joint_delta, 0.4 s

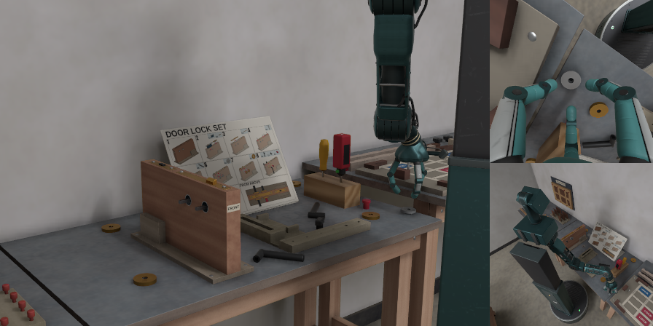R joints 83 21 71 -25 -59 -139, 97 -474 74, 0 0 -100, 46 89 1, 54, tips 0 -35 153, 30 17 152, -30 18 153. Torso joints 748. Base. Camera -189 1386 592, 40 -89 -23, -91 -41 0

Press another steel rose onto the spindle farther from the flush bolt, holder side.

R500525373470590554498t500502500i499499500m502499500 B500500500
